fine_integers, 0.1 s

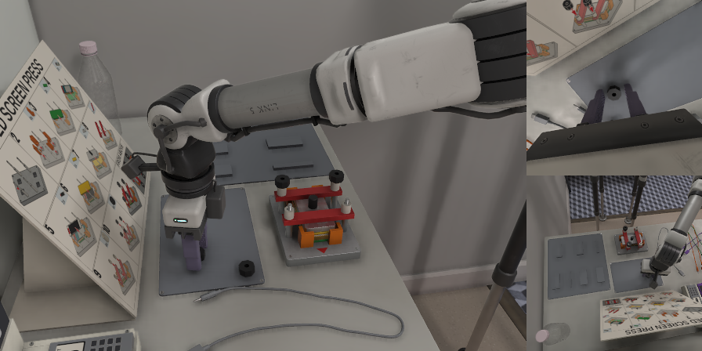R 768 192 767, 0 0 -100, -1 -100 0, 36. Base. Camera 619 706 1268, 8 -82 -57, -100 -10 0
76794,19236,76727,31386,-108,-44,3602,0,0,0

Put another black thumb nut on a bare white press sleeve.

76785,19243,76593,31382,-99,-31,1502,-9,5,0
